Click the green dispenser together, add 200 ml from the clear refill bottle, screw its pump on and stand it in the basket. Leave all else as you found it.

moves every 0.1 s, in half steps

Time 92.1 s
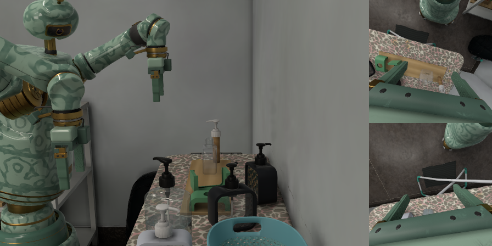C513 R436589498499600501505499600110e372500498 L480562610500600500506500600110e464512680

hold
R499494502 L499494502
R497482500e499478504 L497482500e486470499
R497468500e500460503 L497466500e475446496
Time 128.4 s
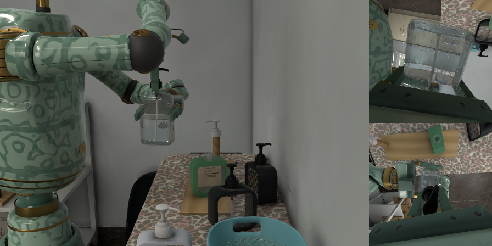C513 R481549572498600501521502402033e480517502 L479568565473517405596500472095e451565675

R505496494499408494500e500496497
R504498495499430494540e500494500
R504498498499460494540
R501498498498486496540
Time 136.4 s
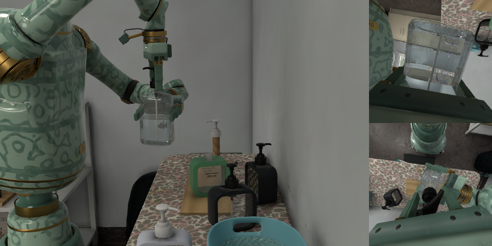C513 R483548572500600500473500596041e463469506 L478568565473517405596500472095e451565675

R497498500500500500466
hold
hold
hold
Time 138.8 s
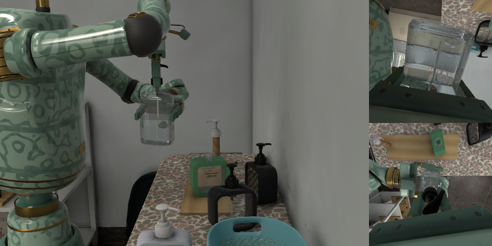C513 R482546572500600501515501401033e479507500 L479568565473517405596501472095e451565675

hold
hold
R500478500
R502462501 L497500500
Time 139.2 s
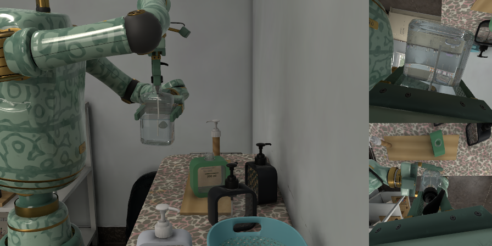C513 R483544572500600501515501401033e479506501 L479568565472517405596501472095e451565675

R510456500504502498500 L509506505504500495500
R522462497511500496500e499500489 L528516510511500496500
R544466489521500493500 L555530518521500493500
R562468480527502491500 L574542526529500492500
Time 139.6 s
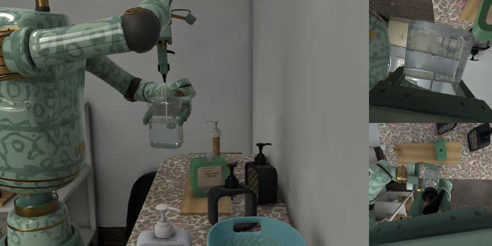C513 R490536571503599511515511402033e479505498 L487573568473528408596500472095e454563674

R572470468534502489500 L588550531536500490500
R573474456536502487500 L594554533537500489500
R567482448534500489500 L592552532536498487500
R558486446532500489500 L583546530533498490500
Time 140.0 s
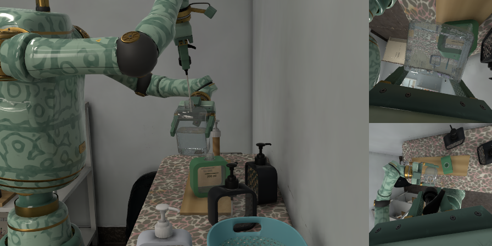C513 R504531562510593536517534407033e477517486 L506585575476552418596500472095e464557669

R541486451525502491500 L563534524526498493500
R525488456515502494500 L543522516518498494500
R510508462503506502500 L527512511518500494500
R500536462494510511500e491516480 L515508510522500492500
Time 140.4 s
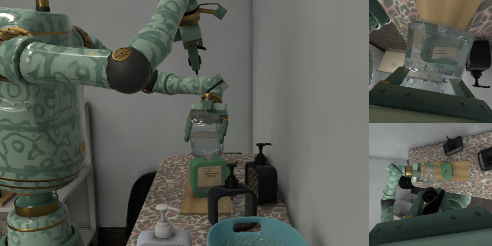C513 R509532553512589543514542410033e474524477 L515590578478565427596500472095e470553664

R497560452487516520500 L515508510527500491500
R496574441484520526500 L517512511533500490500
R497578436484522526500 L520510511536500490500
R497580433483520525500 L520510513537500489500
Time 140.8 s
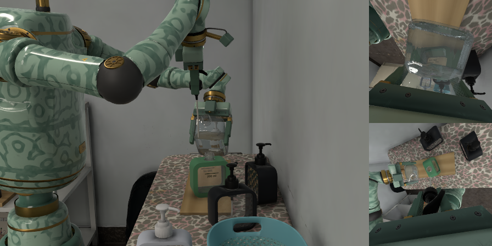C513 R509548540501595533494533406033e470528471 L519593580484581444596500472095e474548661

R497580433482520526500 L522510515537500489500
R495580435482522526500 L520508513537500489500
R495580435482522526500 L517508514537500489500
R495578435483522528500 L513506513537500489500
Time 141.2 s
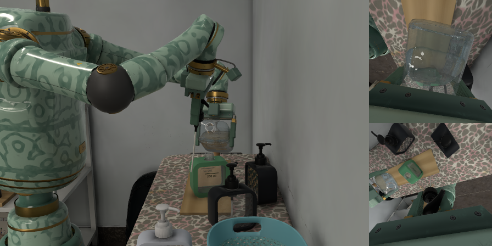C513 R509565526487597521474517405033e467531465 L523596583491594468596500472095e479543656

R497576436484522526500 L508504512537500489500
R496572441484520523500 L504502511534500489500
R494556452486516517500 L501500508526500493500
R496538466490510513500 L501498508519500495500
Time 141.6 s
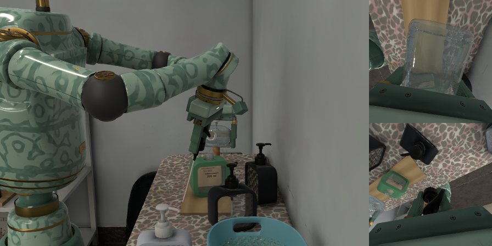C513 R508579515474596514460502409033e464534463 L524597585497599489596500472095e483538651

R498520483495506506500 L499496504511500496500
hold
hold
hold
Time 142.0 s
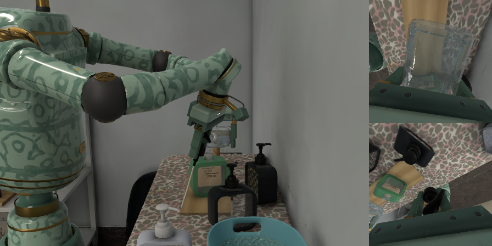C513 R508580513472595513458500409033e464535463 L524597586498600492596499472095e484537649

R498498499
hold
L499494502
hold
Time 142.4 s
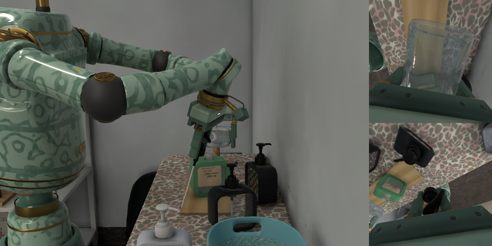C513 R508580513472595513458500409033e464535463 L524597586498600492596499472095e484537649

hold
hold
hold
hold
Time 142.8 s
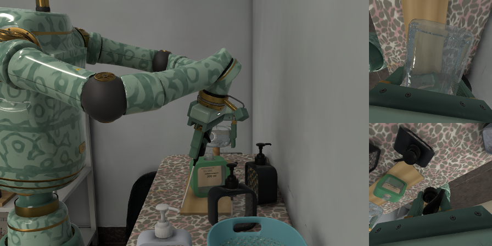C513 R508580513472595513458500409033e464535463 L524596586498600492596499472095e484537650

hold
hold
hold
hold
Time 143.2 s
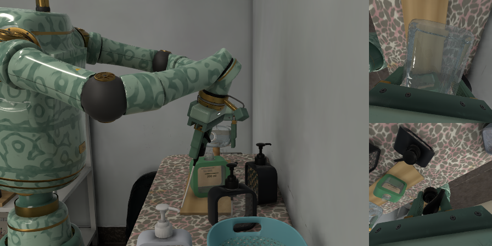C513 R508580513472595513458500409033e464535463 L524596586498600492596499472095e484537650

L498496499507500498500
L497498498512500497500
L498500496517500495500
L499502494515500494500
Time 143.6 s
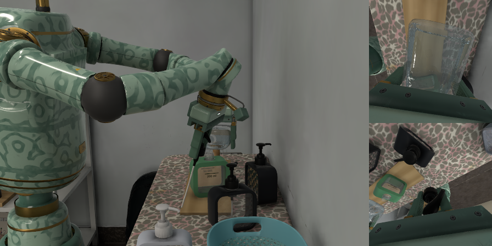C513 R508580513472595513458500409033e464535463 L524597585501600501596500472095e485536647

L499504494511500496500
L497506495510500497500
L497502498508500499500
L498496499507500498500
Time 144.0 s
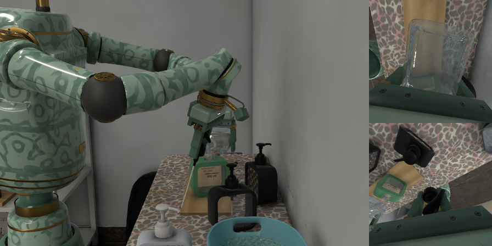C513 R508580513472595513458500409033e464535463 L524599584502600507596500472095e486536643

hold
L499494502503500500500
L499494502503500500500
hold
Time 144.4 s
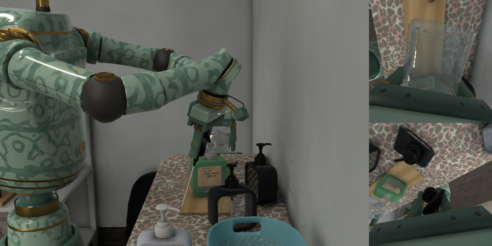C513 R508580513472595513458500409033e464535463 L524598584503600509596500472095e486535642

L497494500501500498500
hold
L499494502503500500500
hold
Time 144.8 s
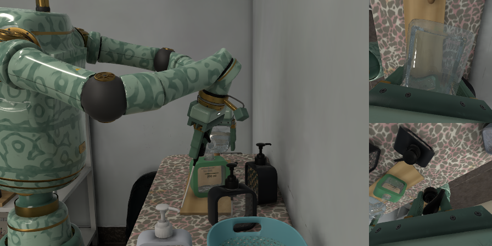C513 R508580513472595513458500409033e464535463 L524598585503599510596500472095e486535642

hold
L498496499501500498500
hold
L497494500503500500500
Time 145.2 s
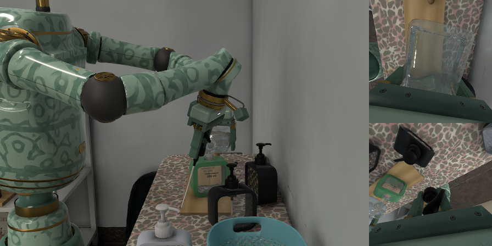C513 R508580513472595513458500409033e464535463 L524598584504599511596500472095e486534641

L499494502503500500500
hold
L500494500501500498500
L499494502503500500500
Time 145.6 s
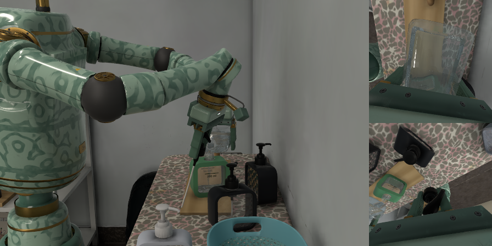C513 R508580513472595513458500409033e464535463 L524597585504599512596500472095e486534641

L497494500503500500500
hold
L500496500501500498500
hold
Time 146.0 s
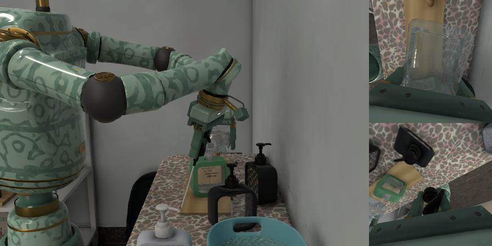C513 R508580513472595513458500409033e464535463 L524597585504599513596500472095e487534640

hold
hold
L497494500
L497494500503500500500
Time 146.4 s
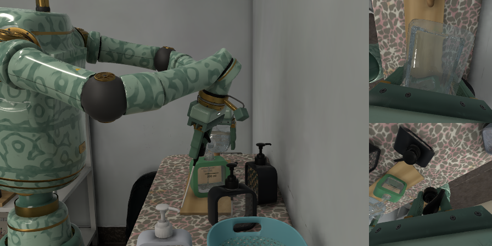C513 R508580513472595513458500409033e464535463 L524597585504599514596500472095e487534640

hold
hold
hold
hold
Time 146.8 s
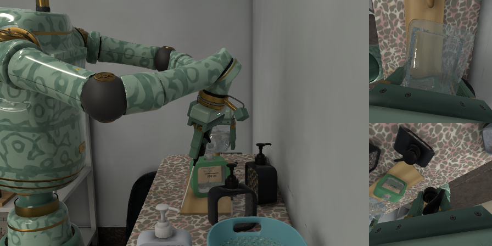C513 R508580513472595513458500409033e464535463 L524597585504599515596500472095e487533640

hold
hold
hold
L499496502501500498500
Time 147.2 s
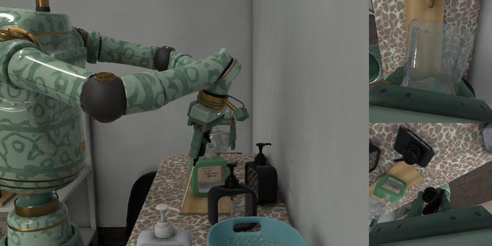C513 R508580513472595513458500409033e464535463 L524597585504599515596500472095e487533640

hold
hold
L498494499
hold
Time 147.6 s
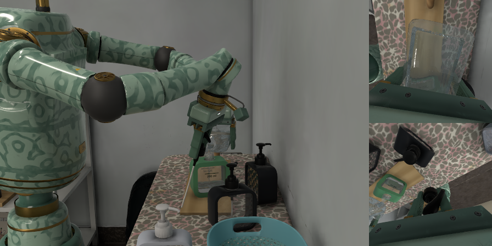C513 R508580513472595513458500409033e464535463 L524597585505599515596500472095e487533640

hold
hold
L499496502503500500500
hold
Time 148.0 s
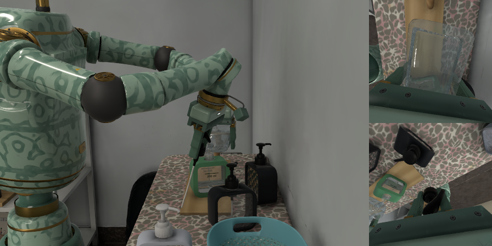C513 R508580513472595513458500409033e464535463 L524597585505599516596500472095e487533640

hold
hold
hold
hold
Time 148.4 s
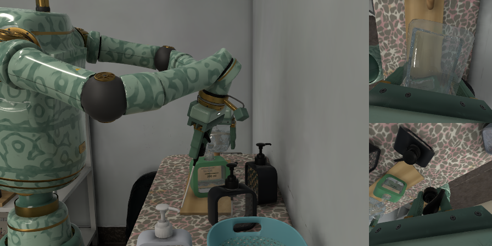C513 R508580513472595513458500409033e464535463 L524597585505599516596500472095e487533639

hold
L498494499
hold
L499496502501500498500
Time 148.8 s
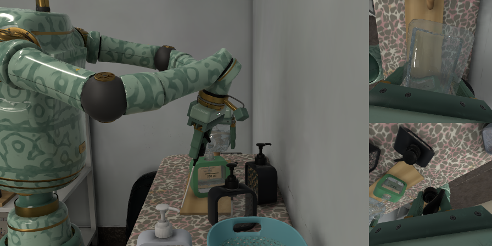C513 R508580513472595513458500409033e464535463 L524596585505599516596500472095e487533639

L499496502
hold
hold
hold
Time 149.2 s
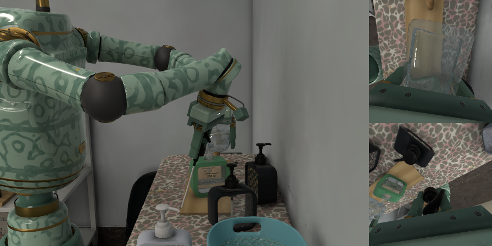C513 R508580513472595513458500409033e464535463 L524596585505598516596499472095e487533639

L498496499503500500500
hold
hold
L499496502
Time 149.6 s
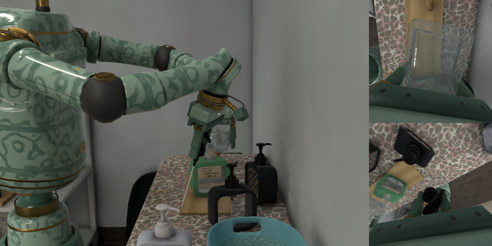C513 R508580513472595513458500409033e464535463 L524596585505598518596500472095e487532639

hold
hold
hold
hold
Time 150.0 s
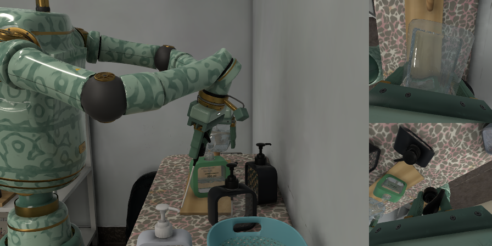C513 R508580513472595513458500409033e464535463 L524596585505598518596500472095e487532639

hold
L499496502503500500500
hold
hold
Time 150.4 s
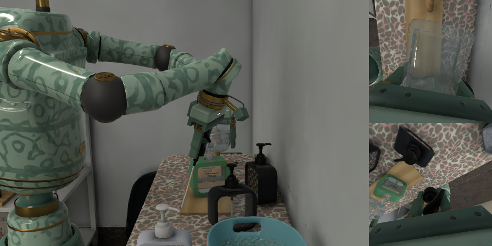C513 R508580513472595513458500409033e464535463 L524596585505598519596500472095e487532639

L498496499
hold
hold
L499496502501500498500
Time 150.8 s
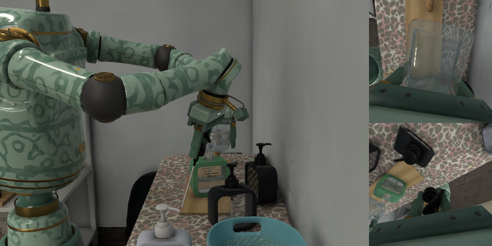C513 R508580513472595513458500409033e464535463 L524596585506598519596500472095e487532638

hold
hold
hold
hold
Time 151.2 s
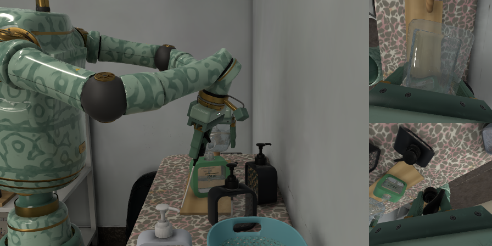C513 R508580513472595513458500409033e464535463 L524596585506598519596500472095e487532638

L497496500
hold
hold
L500496500
